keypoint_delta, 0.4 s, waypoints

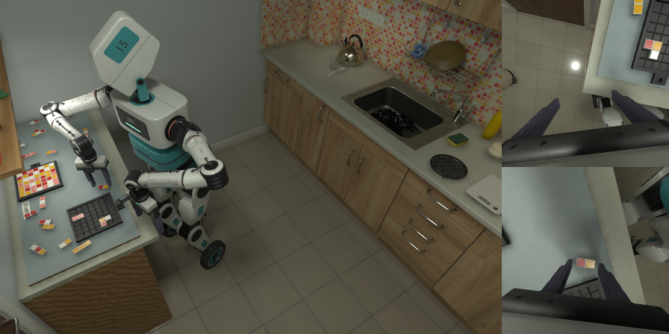R -709 1207 1059, 0 100 0, 100 0 6, 63. L -410 1150 800, 0 100 0, -78 0 63, 128. Base. Camera 1256, 1 72 70, 100 -1 0

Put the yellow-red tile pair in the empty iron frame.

R501517501501499501501499499 L500500500 B500500500
